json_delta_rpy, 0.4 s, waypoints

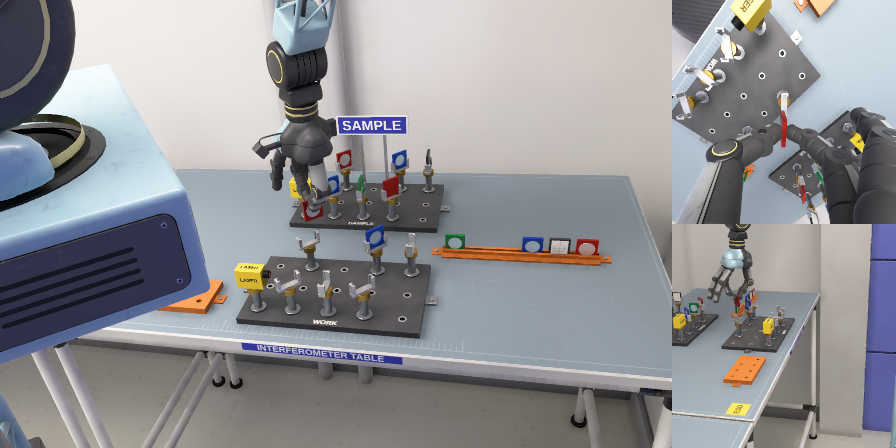R 484 517 180, 0 8 -100, -6 100 8, 0, tips 0 -13 175, 30 95 176, 0 10 177, -30 94 176. Base. Camera 131 -454 737, 33 79 -52, 90 -43 -10

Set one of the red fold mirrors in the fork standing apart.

{"arm": {"position": {"x": -16.3, "y": 7.0, "z": -24.1}, "rotation": {"roll": 0.0, "pitch": 0.0, "yaw": 2.5}, "thumb": {"thumb_x": 0.0, "thumb_y": 12.0, "thumb_z": -5.3}, "index": {"index_x": 0.0, "index_y": -0.4, "index_z": 0.2}, "middle": {"middle_x": 0.0, "middle_y": -19.7, "middle_z": -9.1}, "ring": {"ring_x": 0.0, "ring_y": -0.1, "ring_z": 0.0}}, "base": {"forward": -0.9, "left": 0.0, "turn_left": 0.0}}
